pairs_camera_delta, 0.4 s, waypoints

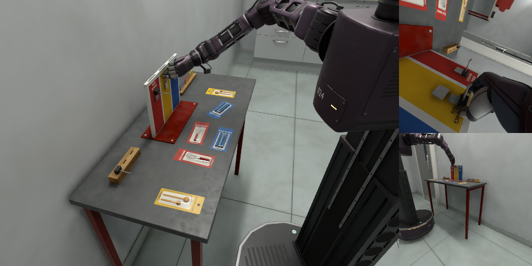R -131 -236 1028, -89 14 44, -28 61 -74, 11, tips 11 23 104, 12 56 105, 6 38 53, -8 36 47, -18 35 42. Base. Camera 1459, -1 -78 -62

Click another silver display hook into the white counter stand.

position x=-2 y=+6 z=+7 rotation rx=+0.4 ry=-0.2 rz=+0.5 grip=-11 thumb thumb_x=+1 thumb_y=+17 thumb_z=-5 index index_x=+3 index_y=-18 index_z=-6 middle middle_x=+0 middle_y=+0 middle_z=+0 ring ring_x=+0 ring_y=-1 ring_z=+0 little little_x=+1 little_y=-1 little_z=+1 | base forward=+0 left=+0 turn_left=+0.1
